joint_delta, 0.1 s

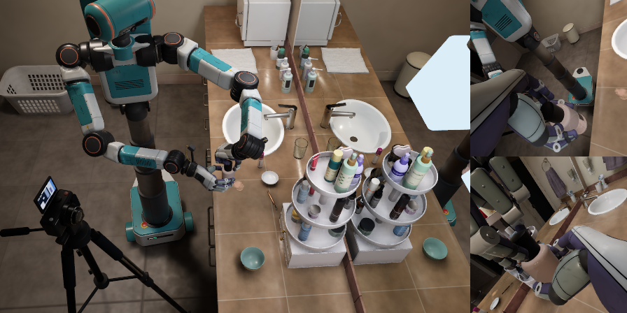R joints 44 -3 -68 73 -151 20 -88, 491 334 383, -16 94 -30, 99 16 -5, 40, tips 15 16 122, 21 70 123, 4 72 123, -13 73 119, -29 67 108. L joints 80 48 -75 65 112 -116 -122, 487 331 453, 0 0 -100, 83 57 0, 44, tips 15 -18 122, 24 -77 123, 6 -77 122, -9 -31 78, -19 -32 70. Torso joints 654. Camera 1401 95 1602, -62 18 -76, 23 97 4

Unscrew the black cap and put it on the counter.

R500501501503500503501485t502534489i500481495m500490497r500494499l500499500 L499502501503500501503493t500495500i500505500m500504500r500500499l501500499
